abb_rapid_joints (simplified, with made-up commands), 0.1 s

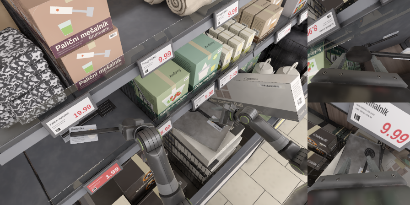R joints 7 18 97 26 -54 145, 592 -296 1002, 74 16 -65, 47 -82 33, 50. L joints 44 -1 96 0 -90 -20, 705 133 1242, 74 -9 -66, 39 87 32, 78. Torso joints 915. Camera 271 322 2039, 47 -34 -81, -65 -76 -6
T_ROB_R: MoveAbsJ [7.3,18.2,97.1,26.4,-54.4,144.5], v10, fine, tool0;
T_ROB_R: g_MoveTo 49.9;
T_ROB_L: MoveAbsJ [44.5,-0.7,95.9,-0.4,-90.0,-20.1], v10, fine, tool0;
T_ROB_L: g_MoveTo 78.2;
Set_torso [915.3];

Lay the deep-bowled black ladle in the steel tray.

T_ROB_R: MoveAbsJ [7.6,16.8,103.0,26.9,-59.9,136.6], v300, fine, tool0;
T_ROB_L: MoveAbsJ [40.8,-1.7,102.1,0.5,-91.2,-31.4], v300, fine, tool0;
T_ROB_L: g_MoveTo 68.3;
